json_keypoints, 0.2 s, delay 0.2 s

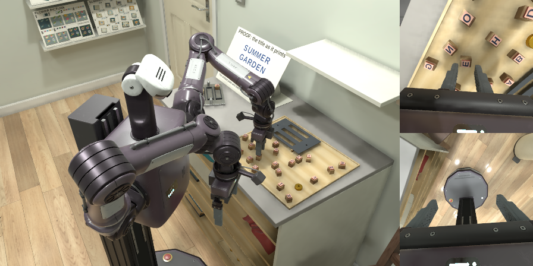R 306 -29 229, 0 0 -100, 0 -100 0, 110. L 284 428 56, 0 0 -100, 7 100 0, 30. Base. Camera 531 -653 1004, -34 71 -62, 92 39 -4
{"right": {"points": [306.5, -29.2, 349.2, 306.2, 35.6, 229.0, 306.2, -94.4, 229.3]}, "left": {"points": [283.7, 428.0, 175.9, 285.9, 453.4, 56.1, 282.3, 403.5, 55.8]}, "base": [0.0, 0.0, 0.000]}

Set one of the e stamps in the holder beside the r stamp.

{"right": {"points": [305.8, -29.5, 349.4, 305.7, 35.4, 229.3, 305.8, -94.6, 229.4]}, "left": {"points": [284.2, 427.2, 172.4, 286.3, 452.0, 52.4, 282.8, 402.2, 52.4]}, "base": [-0.2, -0.1, 0.000]}
